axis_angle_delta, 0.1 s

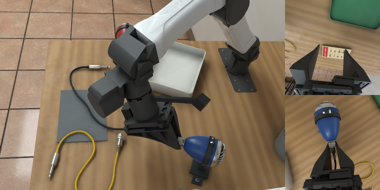R 318 10 74, -39 32 -87, 41 90 14, 18. L 398 294 112, -2 -2 -100, -2 100 -2, 75. Camera 493 394 663, -14 -66 -74, -99 11 9

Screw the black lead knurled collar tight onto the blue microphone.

right position: 0.3 0.3 0.1; rotation: -0.99 0.14 0.10 1.3; gripper: 4.8
left position: 0.0 0.0 0.0
